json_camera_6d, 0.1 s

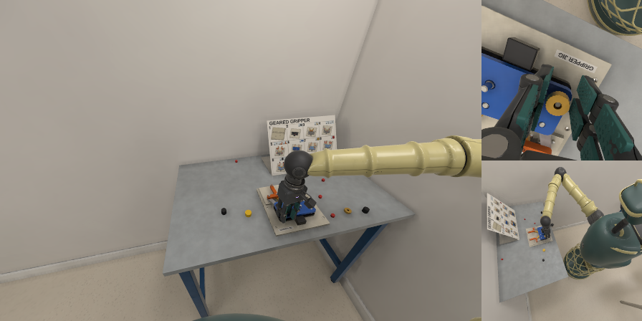R 174 202 616, 0 82 57, -94 19 -27, 32. Base. Camera 577, 0 -82 -57
{"arm": {"position": [0.174, 0.202, 0.616], "rotation": [0.330, 0.537, -0.776, -0.944, 0.185, -0.273], "gripper": 0.032}, "base": [0.000, 0.000, 0.000]}

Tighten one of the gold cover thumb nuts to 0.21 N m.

{"arm": {"position": [0.175, 0.203, 0.616], "rotation": [0.330, 0.537, -0.776, -0.944, 0.184, -0.274], "gripper": 0.000}, "base": [0.000, 0.000, 0.000]}
